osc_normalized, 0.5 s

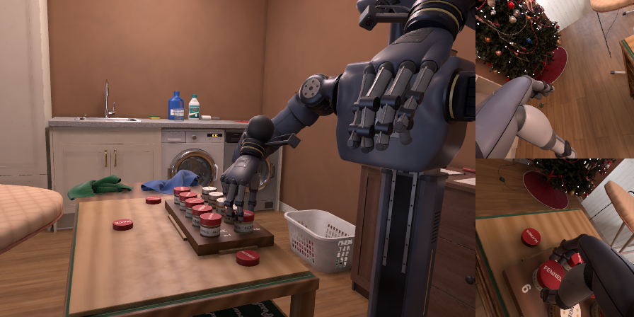R 426 -155 80, 0 5 -100, 95 31 2, 47, tips 14 15 124, 24 78 126, 4 77 126, -10 43 56, -22 42 51. L 545 225 302, 0 0 -100, -100 0 0, 96, tips 15 12 123, 21 -106 124, 4 -106 125, -13 -107 122, -28 -104 102. Base. Camera 956 428 334, -64 -75 -16, -76 65 4

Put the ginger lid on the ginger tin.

[0.007, -0.174, 0.133, 0.000, 0.001, -0.018, -0.24, 0.000, -0.033, 0.000, 0.000, 0.026, 0.000, 0.011, 0.027, 0.000, 0.001, -0.011, 0.037, 0.002, -0.016, 0.041, 0.000, 0.000, 0.000, 0.000, 0.000, 0.000, -1.00, 0.000, 0.000, 0.000, 0.000, 0.000, 0.000, 0.000, 0.000, 0.000, 0.000, 0.000, 0.000, 0.000, 0.000, 0.000, 0.000, 0.000, 0.000]
